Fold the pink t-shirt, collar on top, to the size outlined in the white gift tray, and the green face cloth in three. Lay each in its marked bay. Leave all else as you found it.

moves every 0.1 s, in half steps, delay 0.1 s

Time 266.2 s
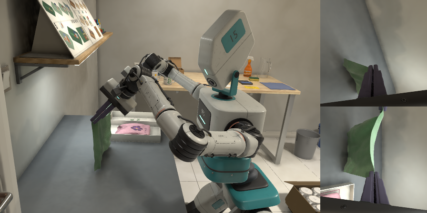C519 R449597543432570477427432510002e511571629 L442597490436574521428432516002e522579417

R541530493500500490500 L542530495498500491500
R542532495500500490500 L542532495498500491500
R542532495498500491500 L543532493498500489500e514502485
R542530495498500491500e505500505 L543530493498500489500
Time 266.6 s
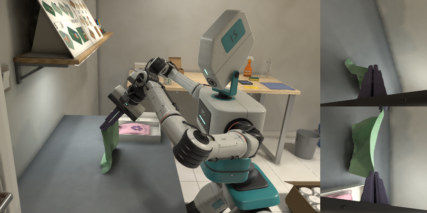C519 R458604542437574477423437510002e511572630 L451604488440577520424437517002e525581414

R541530493498500489500e503498503 L542530495498502489500
R541532493498500489500 L540532494496500489500
R541534493498498489500 L540532494496500489500
R540532494498500489500 L540532494498500489500
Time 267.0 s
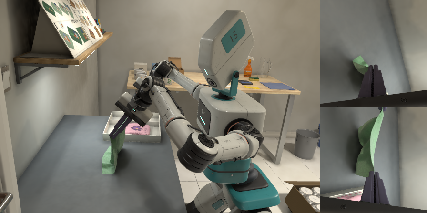C519 R467611541442578476419443511002e512572630 L460611487446582519420443518002e527582411

R540532494499500487500 L541534493498500489500
R540534494501500488500 L540534494496500489500
R540534494499500487500 L540532494496500489500
R540532494498500489500 L540532494499500487500
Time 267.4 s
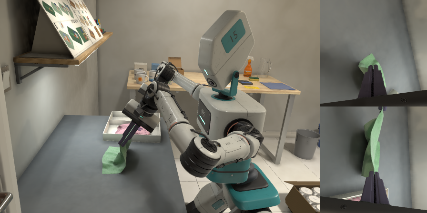C519 R476618540448582476414450511002e511574630 L469618486452586517416450519002e529584409

R540530494498500489500 L543532493499500487500
R543532493499500487500 L542532495497500487500
R543532493499498485500 L542530495497500487500e508500493
R543530493497498485500 L543530493497500487500
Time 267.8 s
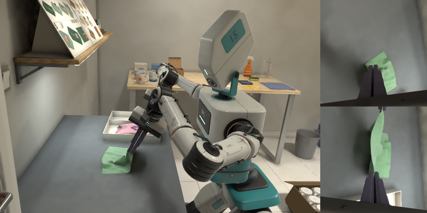C519 R485625539456586475410457512002e510575630 L478625485460590516412458519002e531586407

R542530495497500485500e498504498 L543530493497500485500
R542528495499500485500e497502497 L542530495497500485500
R542528495499500485500e495506497 L540528494497500487500
R538526494499500487500e495508497 L536524494497500487500
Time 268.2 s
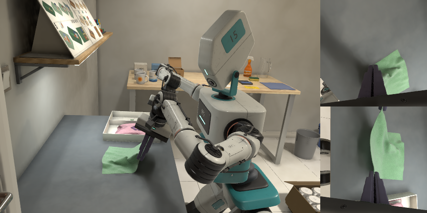C519 R494632537465590474406467512002e509577630 L488632484470594514408467520002e532586405

R532522495498500489500e497506497 L534522495497500487500
R526518495498500491500 L528518496498500491500
R521512496497500493500 L521514496497500493500
R515508499499500496500 L515508497
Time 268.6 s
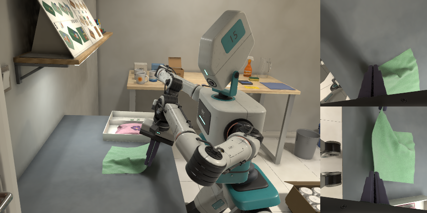C519 R501636536472592472404475512002e508578629 L495636483477597512405475521002e533588405

R508504500501500496500 L508506500
L502502500500500498500
L500500500
hold
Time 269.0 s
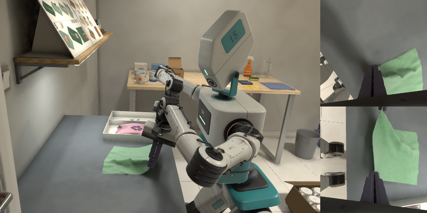C519 R504638536475593472403478512002e508579629 L497638482479597512405477521002e533588405

R500500500
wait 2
R502504502 L506504501
R503508505498498498500 L512510503498500498500
R507512508497496493500 L520516504497500493500
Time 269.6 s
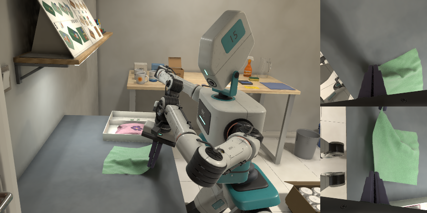C519 R504638536475593472403478512002e508579629 L497638482480597512405478521002e533588404

R510514508498496491500 L525518508498500491500
R510514508500496492500 L527520508498500491500
R510514508500496492500 L527520508498500491500
R510514508500496492500 L525522508498500489500
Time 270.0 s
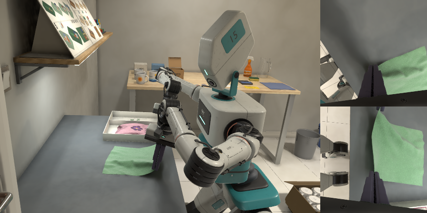C519 R506641538481594471402483510002e510582632 L502642484485598510404483521002e531589406

R513514507500494492500 L525520508498500489500
R511512505499496494500 L519516506500500492500
R507510504499498496500 L513512505499500494500
R503504503 L507506504
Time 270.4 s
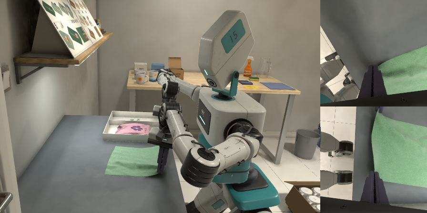C519 R508644540487594470401488506002e511585635 L507646486492599509403490521002e529590407

hold
R502500500
hold
R500500500
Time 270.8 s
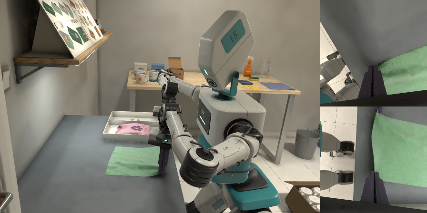C519 R509644540488594470401489506002e511586635 L508647486493599509403491521002e529591408

hold
hold
R498496502500498498500 L498496500
R493492503501498496500 L495490503498498498500
R484484507500498492500 L489480506499496494500
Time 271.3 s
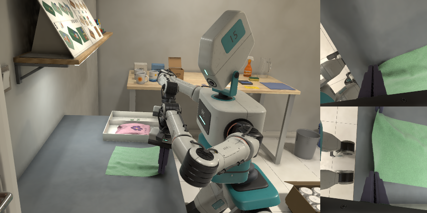C519 R508644540489595470401490505002e511586635 L508646486493599509403492521002e529590408

R477480509499496487500 L480472506498496491500
R472480508500496484500 L474470507498496489500
R468480505500498482500 L468474505497494487500
R464484504500500482500 L463480502497496485500
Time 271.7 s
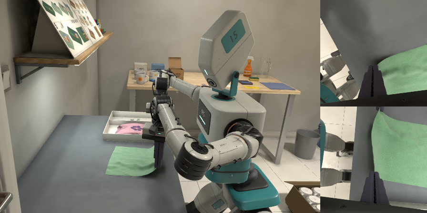C519 R503639542499595469400500503002e512586636 L503640487500600507402499518002e525588411

R460488504498500481500 L459484499496500481500e475490531
R459490501498500481500 L455488498496502479500e476478536
R459496501500502482500 L453492500496500481500e475478540
R459504501500502482500 L453502500496500483500e472490543
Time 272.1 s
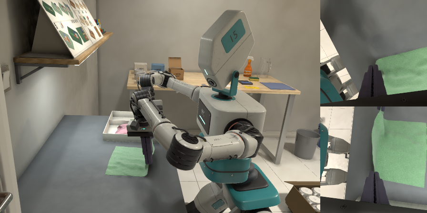C519 R494637542514594468401515503002e509588634 L494637487516599505403515517002e520585418

R459512501498502479500 L455510500494502480500e471490549
R461520502498502479500 L454516502496502481500e472490551
R463524502500500482500 L457522501496500483500e472500551
R467526501500500484500 L463528500496500483500e474504552
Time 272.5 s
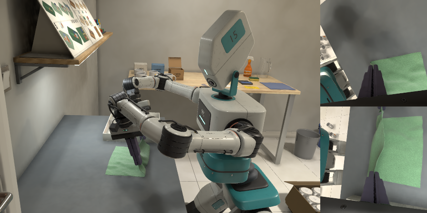C519 R486640542528590468405531504002e505591629 L484639487531595502406530517002e513583428

R469528501499502485500 L467532501495500485500e476504552
R475530503499502487500 L473530502497500487500e482510543
R481528502500500490500 L479530502498500489500
R488522499 L487524501499500494500
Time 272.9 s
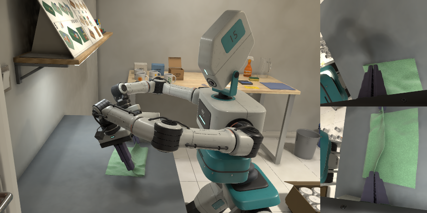C519 R480646543538587467409541504002e501595623 L478646487542591499410541516002e508584439

R494514501501500496500 L494516501498500498500
R498506500
L498502500
R500500500
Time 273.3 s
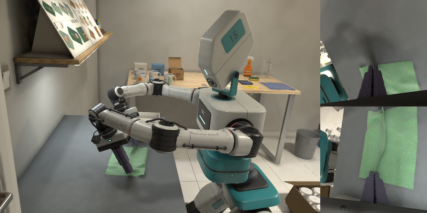C519 R478649543540586468410544504002e500597621 L476649488544590499411543516002e506587443

L500500500500500498500
hold
hold
R502500500 L502500498
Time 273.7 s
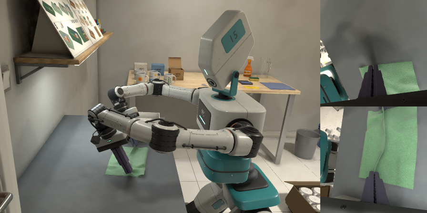C519 R478649543540586468410544504002e500597621 L476649488544590499412544516002e506587443

R506502501 L504502499
R508504500 L507504497
R508504500 L509504498
R506504501 L509504498
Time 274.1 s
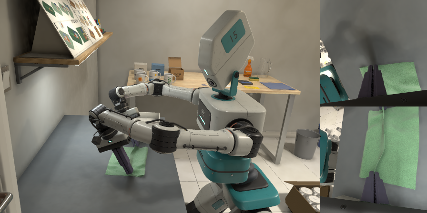C519 R479649543540586468410544504002e501597622 L477649487544590499412544516002e507587442

R506504501 L506504499
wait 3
R500500500500500500516 L500500500500500500516
hold
hold
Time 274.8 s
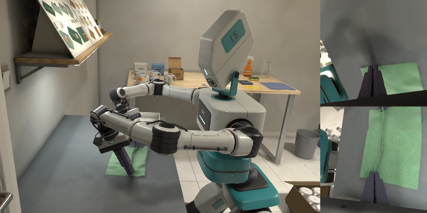C519 R480650543540586468410544504002e501598623 L478650487544590499412544517002e507588441

hold
hold
hold
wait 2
R493494503500500502500 L494494499500500502500
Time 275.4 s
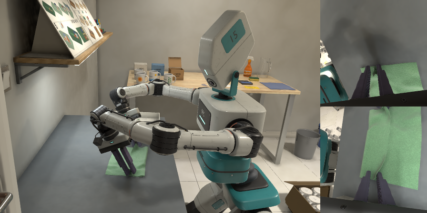C519 R480650543540586468410544504018e501598623 L478650487544590499412544516018e507588441

R485486505499500504500 L484486497501500504500
R476476509500500508500e502478500 L475476494503500507500
R467470511502500511500 L467470493506498511500e502480498
R463466510505498515500 L461464493509498514500
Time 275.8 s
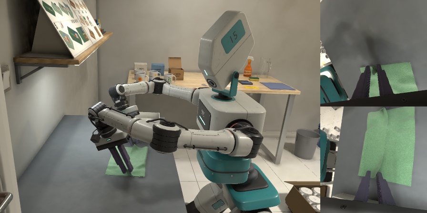C519 R476646544536587468408540504018e501595623 L474646486541591500410540517018e507586441

R461464508506498520500 L460464495513496517500
R462472506505498522500 L462472498512496519500
R462476504505498522500 L463478500512498521500
R464482504507498522500 L465484501510500521500
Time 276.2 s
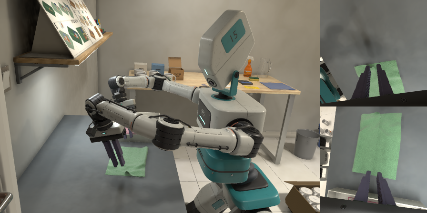C519 R468639546524593471403526504018e501589621 L466639485528596509405526517018e509582438

R467486503505500522500 L465488501508500520500
R475494501504500517500 L473492502506498518500
R484498500504500511500 L483496502506498511500
R492500500501500506500 L492498500503500505500
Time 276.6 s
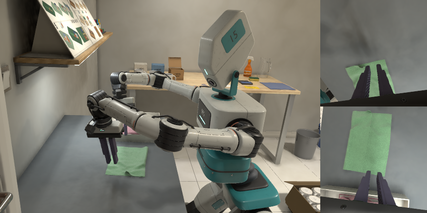C519 R462637546510596475401512504018e501586621 L459637485515598514402512518018e511581434

hold
R500500502500500500500
hold
hold
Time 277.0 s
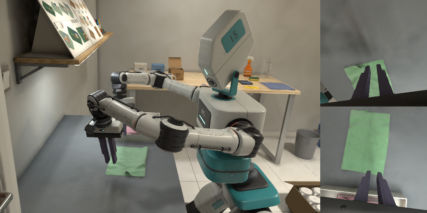C519 R461637546509596475401510504018e501586621 L459637485514598515402511518018e511581433

hold
R494504499502500502510 L497504503500498502510
R488510497505500503500 L492506507497494505500
R482518496509502506500 L486512509494490507500
R480522498510502508500 L483518513494486509500
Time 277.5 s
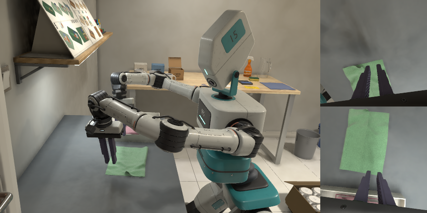C519 R460638546508597477400509504018e501586620 L458638486512598514402509516018e511581434

R480526498510500510500 L485524513494484509500
R482528498510502510500 L487524512494486511500
R489530495507502508500 L489528512496488509500e500498502
R493530496503500503500 L492530510496490507500
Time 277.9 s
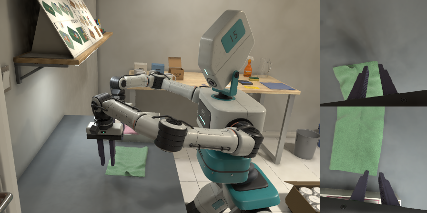C519 R456643545501599484400502506028e499586616 L455642489503599510400503505028e511581435

R495532497 L494534509
R497530497 L496538509
R498526500 L499532506
R498518500 L499522504
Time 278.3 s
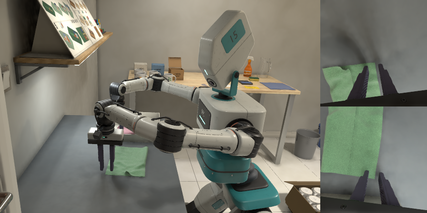C519 R454650545500599486400500506028e498589615 L453650491500600508400500501028e510583436

R500508500500500502500 L500512502
L500504500
hold
hold
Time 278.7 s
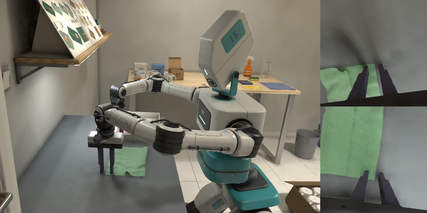C519 R454652545499599486400500506028e498590616 L453653491500600508400500501028e509585436

R502500498500500500490 L502500500500500500490
R504500499 L506500499
hold
R502500500
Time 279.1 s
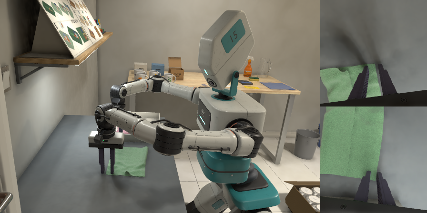C519 R455652544499599486400499506018e498590616 L454653491500600508400500501018e510585435

hold
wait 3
R502500500500500500491 L502500500500500500492
R504500499 L504500501
R504500499 L504500499
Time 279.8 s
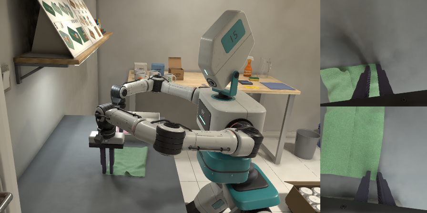C519 R455652545499599486400499506018e498590616 L454653491500600508400500501018e510585435

hold
L500500500500500500497
hold
L500500500500500500506
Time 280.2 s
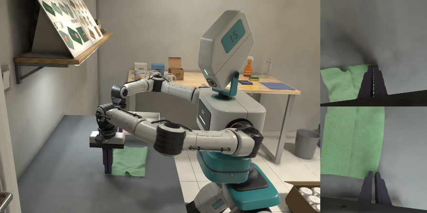C519 R456652544499599486400499506008e498590616 L454652491500600508400500501003e510585434

hold
hold
R504500501500500500497 L502500500500500500497
R506500499e502494502 L506500501500500500497
Re500494500 L504500501500500500497
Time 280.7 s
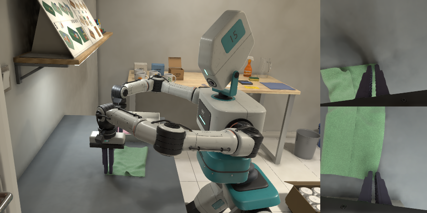C519 R456652544499599486400499506008e499590617 L455653491500600508400500501005e510585434

R500500500500500500507
hold
hold
R500500500500500500497
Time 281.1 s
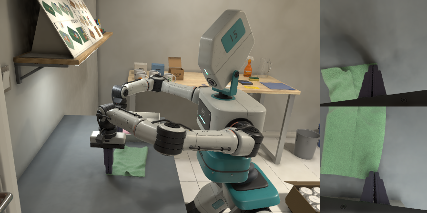C519 R457652544499599486400499506005e499589617 L455653491500600508400500501001e510584434

R500500500500500500497
hold
hold
hold
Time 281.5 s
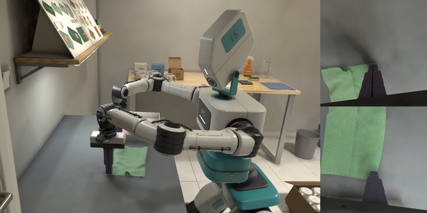C519 R457652544499599486400499506000e499589617 L455652491500600508400500501001e510584434

R498494500500500500534 L500494500500500500533
R498488500 L498488500
R496486499 L496486499
R496488499 L496488499
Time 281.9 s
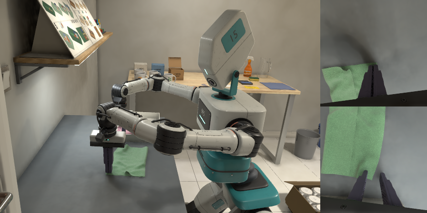C519 R456651544499599486400499506034e499589617 L455651491500600508400500501013e510584434

R498492500 L498492500
hold
hold
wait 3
R502502500502502500503 L500502500500500500503
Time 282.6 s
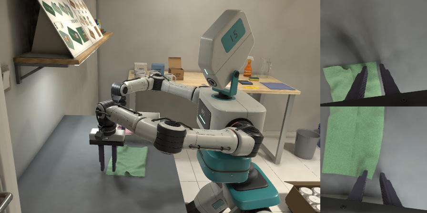C519 R456649544499599486400499506034e498588616 L455650491500600508400500501034e510583435

R504506501504504501500 L500506500498500502500
R504508499504504501500 L502510500
R504510501506506501500 L502510502495500503500
R506512501506506501500 L502510500495500503500
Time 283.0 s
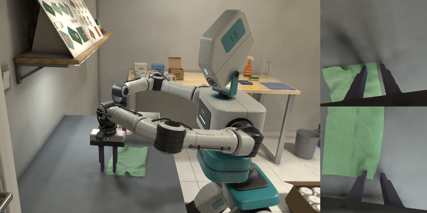C519 R457651544498599488400499508037e498588616 L455651491499600507400499501037e510583435

R508510500505506503500 L502510500495500503500
R506508499505504503500 L502508500
R504506501504504501500 L502506502498500502500
hold
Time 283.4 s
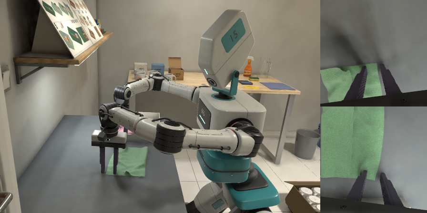C519 R458652545495600493401496512037e498588615 L455653491497600504400497501036e510583435

hold
R502506498501500496500 L500506502501500496500
R502506498500500492500 L500506502502500492500
R502506498498500489500 L502506502500500492500
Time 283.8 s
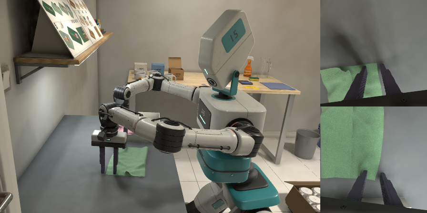C519 R458652545497600494401497513037e498588614 L455653491498600503400498501037e510583436

R502504498498498489500 L502506502500500492500
hold
R500504500498500498500
hold
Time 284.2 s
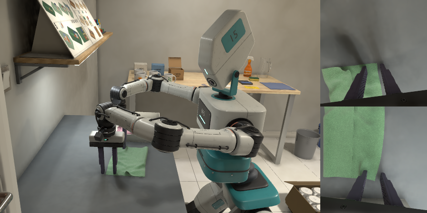C519 R458653544502600493401503513037e497589612 L455653491503600503400503501036e508584439

hold
R500502500500500500497 L500504502502500498497
hold
hold
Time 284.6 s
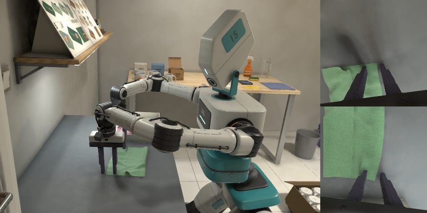C519 R458653544502600492401503513037e497589613 L455653491503600503400503501036e508584439

L502504500500500500497
hold
L500504500502500500497
hold
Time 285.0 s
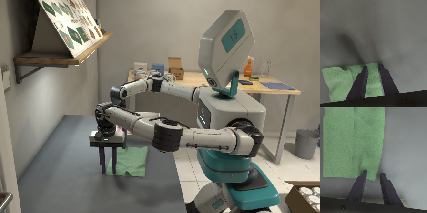C519 R458653544502600492401503513036e497589613 L455653491503600503400503501029e508584439

R500502500500500500497 L498504502500500500497
hold
R498502500500500500497 L498504500500500500497
L498504500
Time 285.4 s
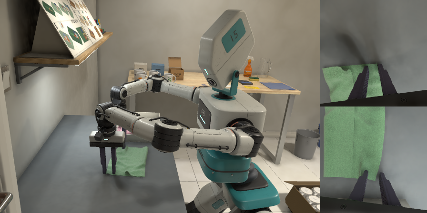C519 R458653544502600492401503513029e497589613 L455653492504600503400504501024e508584439

R498502500500500500497 L498504500502500500497
hold
R498504500500500500497 L496504499500500502497
hold
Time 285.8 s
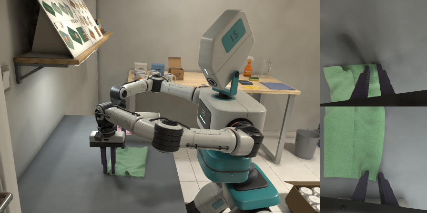C519 R458653544503600493401504513023e497589612 L456653492504600503400504501019e508584438

R498502502500500500497 L496504499502500500497
hold
R498504502500500500497 L498504500500498500497
hold
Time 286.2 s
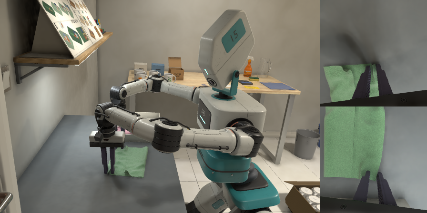C519 R458653544503600493401504513018e497589612 L455653492504600504400504501014e508584438

R498502500500500500497 L496504499500500502497
hold
R500504500500500502497 L496504499502500500497
hold
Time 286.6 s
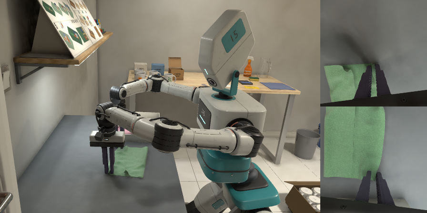C519 R458653544503600492401504513013e497589612 L455653492503600503400503501007e508584439

R500504500500500500497 L498504500500500500497
hold
R500504500500500500497
hold
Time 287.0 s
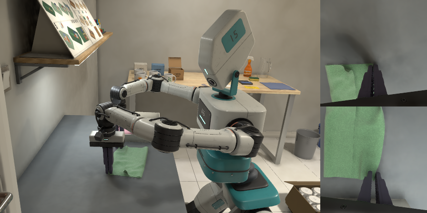C519 R458653544503600492401504513008e497589613 L455653492503600503400503501003e508584439

hold
L498504500500500500507
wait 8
R498502502500500500497 L498502500502500500504
R498502502500500500504
L498502498500500500500
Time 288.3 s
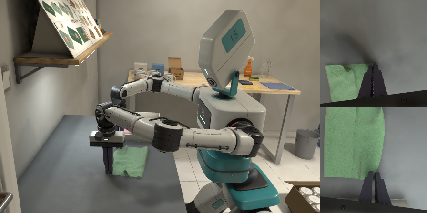C519 R458652544503600492401504513007e497589613 L455653492503600503400503501003e508584439

R500502500
R498504500502500500504
hold
hold
